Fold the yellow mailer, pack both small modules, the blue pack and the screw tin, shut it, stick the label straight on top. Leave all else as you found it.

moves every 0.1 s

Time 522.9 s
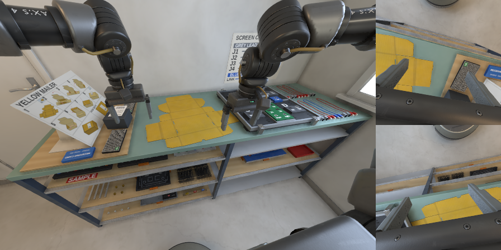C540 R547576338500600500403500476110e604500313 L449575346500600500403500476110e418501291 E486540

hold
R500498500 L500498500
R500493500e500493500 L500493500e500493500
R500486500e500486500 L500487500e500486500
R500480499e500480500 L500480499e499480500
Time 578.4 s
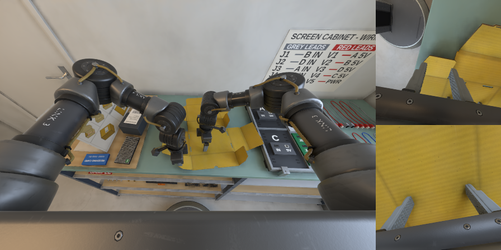C552 R523662343500600500507500400100e574563330 L491648310507600501492500600044e431554330 E500552

L478515497501498476463
L485523499501498479500
L495527500501499488500
L503524502
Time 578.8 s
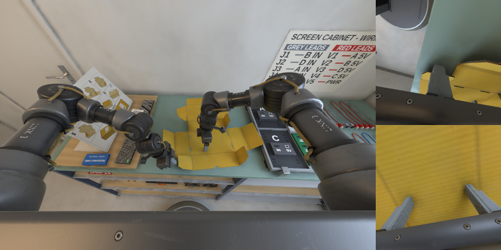C552 R524662343500600500507500400100e575563330 L485654309536593503490500600000e403569323 E500552

L510515503
L512504503
L512494503
L512487503
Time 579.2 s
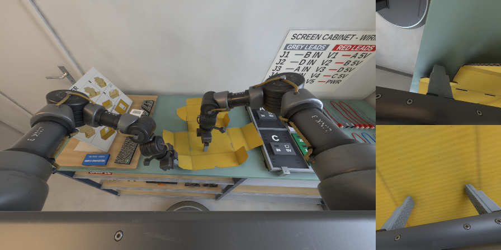C552 R524662343500600500507500400100e574563330 L488658309537593504490500600000e406572323 E500552

L515483504
L518482504
L521483503
L523486504e525486509
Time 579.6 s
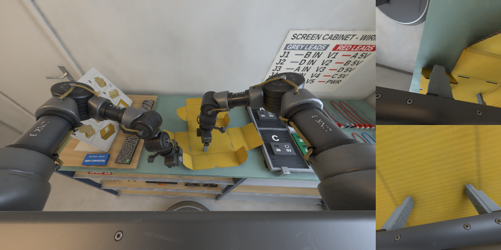C552 R523662343500600500507500400100e574563330 L494651310537593504490500600000e413567326 E500552

L524491504e526489508
L525495505e526494506
L527499504e526498505
L527503505
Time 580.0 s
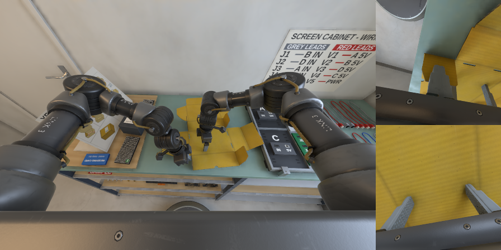C552 R523662343500600500507500400100e574563330 L504648311537593504490500600000e423564329 E500552

L528509504
L527515504
R500513500 L524520504500500499500
L518523504
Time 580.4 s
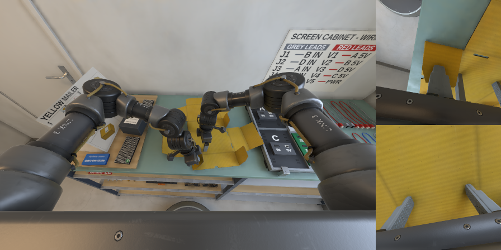C552 R523662343500600500507500400100e574563330 L515653312537593504490500600000e433569329 E500552

L512522503
L507519503
L504514502
hold
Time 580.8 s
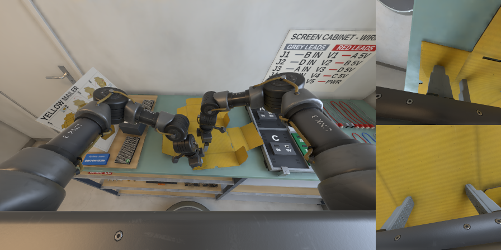C552 R524662343500600500507500400100e574563330 L518659313538593504490500600000e436574328 E500552

L501507502
hold
hold
R500502500500500500490
R501492500500500500460
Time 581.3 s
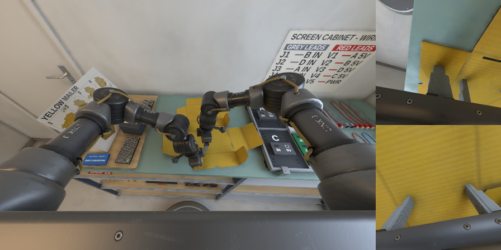C552 R524662343500600500507500400100e575563330 L518659313538592504490500600000e436574328 E500552

R504483500
R509477501501500501460
R516475497500500502460
R526474493499500504460e537479495
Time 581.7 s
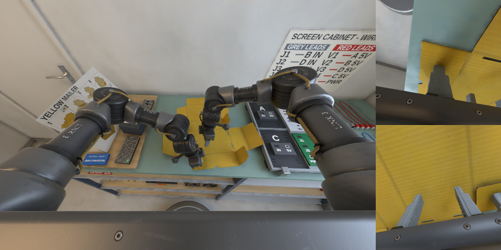C552 R527654342499600500507500400055e580557330 L518659312538592504490500600000e437574328 E500552

R538472486499499506466e555477489
R548470480499499508468
R552469477499499509500
R554470476499500510489
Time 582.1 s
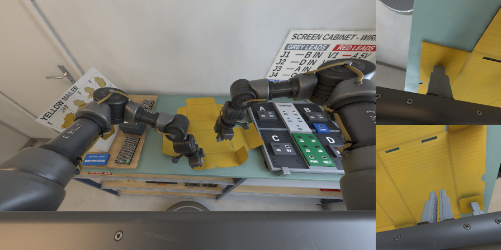C552 R543642335490599500508501400006e605549323 L518659312538592503490500600000e436574328 E500552

R556478476498499511500
R557488476498499511500
R559500477498499512500e569506437
R557510478498499512500e561511436
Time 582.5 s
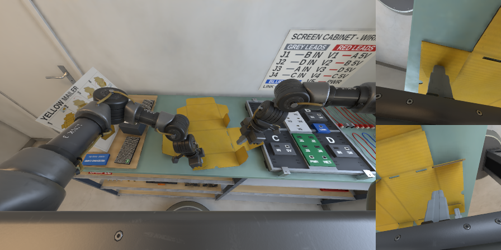C552 R565636325475597498509501400000e635548302 L518659312538593503490500600000e436574328 E500552

R549520480498499511500e546517443
R536527484499500509500e530517458
R514530490499500505500
R497528497500500502500
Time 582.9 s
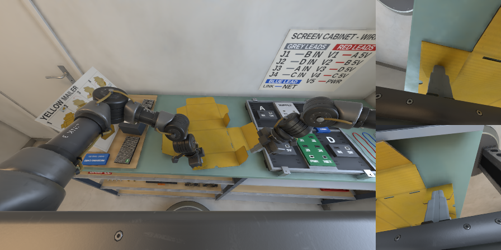C552 R580643319464593497510500400000e647554284 L518659312538593504490500600000e436574328 E500552

R485518500
R482509500
R480501499
R479498499
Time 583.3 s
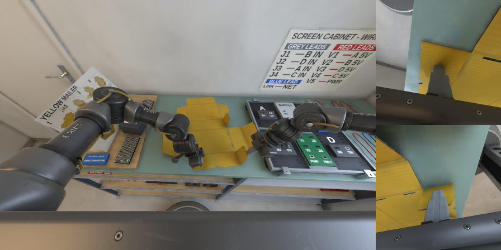C552 R574649318463593497510501401000e645557289 L518659312538593504490500600000e436574328 E500552

R477500499
R475504499
R474509498
R475514498
